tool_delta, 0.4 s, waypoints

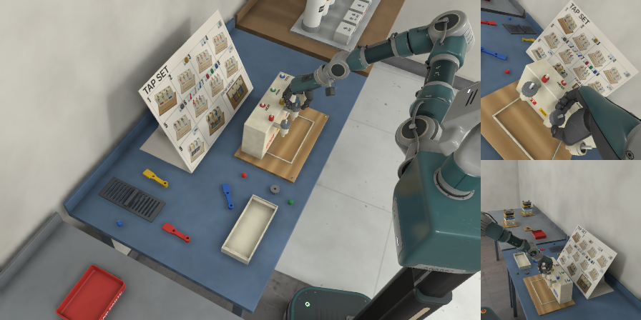R 270 1059 1034, 0 100 0, -98 0 21, 30, tips 15 24 124, 24 69 126, 6 69 125, -10 42 56, -22 41 51. Base. Camera 2042, 5 80 59, 100 -7 0

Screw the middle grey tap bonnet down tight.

R501500501501500460507t500496500i499504500m500504500r500499500l501499500 B500500500
